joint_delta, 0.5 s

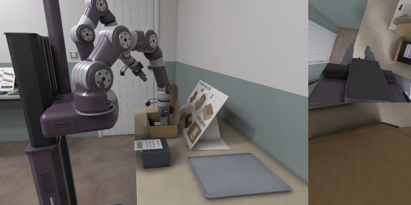R joints -34 41 35 77 0 27 46, 408 46 43, -1 0 -100, -21 -98 1, 51. L joints 26 -13 32 135 0 -20 -38, 382 345 276, 64 31 -70, -4 -90 -44, 36. Torso joints 748. Base. Camera 69 -793 459, 31 91 -29, 95 -32 0

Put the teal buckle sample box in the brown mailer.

R499513504492498485501491 L500500500500499500501500 B500500500
